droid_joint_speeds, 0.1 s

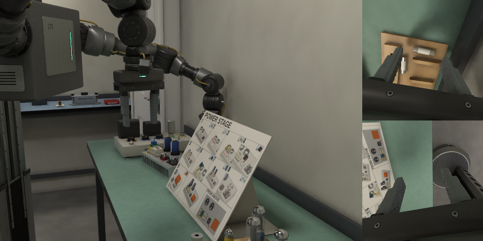R joints 118 40 -116 126 -72 13 48, 440 -268 313, 0 0 -100, -82 -58 0, 60. L joints 74 37 -103 52 -64 3 41, 587 442 46, 0 0 -100, 92 39 0, 63. Torso joints 889. Base. Camera 648 -1159 490, -12 97 -19, 99 12 -1

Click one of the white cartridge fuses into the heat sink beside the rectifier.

[0.00, 0.00, 0.00, -0.01, 0.00, 0.00, -0.01, 0.46, -0.10, -0.12, -0.04, -0.28, 0.08, 0.10, -0.12, 0.52, 0.000, 0.000, 0.000, 0.00]
